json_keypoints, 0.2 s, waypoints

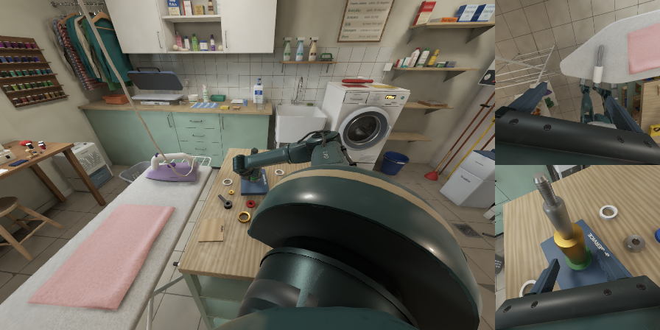R 405 -659 72, 14 -70 -71, -98 -20 1, 70. L 436 321 428, 0 0 -100, 0 -100 0, 110. Base. Head -58 33. Camera 76 -76 564, 44 -71 -55, -85 -53 0
{"right": {"points": [389.0, -575.3, 156.5, 449.7, -649.7, 71.5, 361.1, -667.8, 72.2]}, "left": {"points": [436.0, 321.2, 547.5, 436.0, 256.2, 427.5, 435.9, 386.2, 427.6]}, "base": [0.0, 0.0, 0.000], "head": [-1.017, 0.580]}

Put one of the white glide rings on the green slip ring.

{"right": {"points": [383.6, -547.6, 192.1, 444.1, -622.1, 107.1, 355.5, -640.1, 107.8]}, "left": {"points": [435.8, 321.5, 547.4, 435.8, 256.6, 427.4, 435.7, 386.6, 427.5]}}
